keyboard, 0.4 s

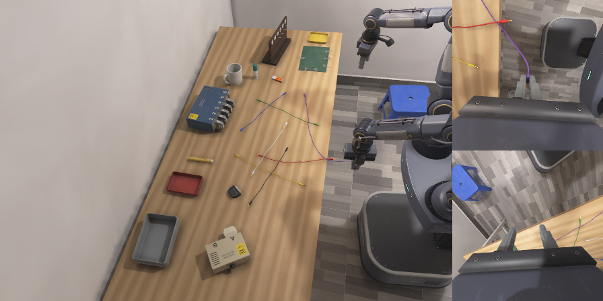R 493 1145 1281, 0 100 0, -58 0 -81, 50. L 366 1234 782, 0 100 0, 99 0 -17, 7. Base. Camera 1372, -10 80 59, 99 12 0

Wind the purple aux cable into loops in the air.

L> x6
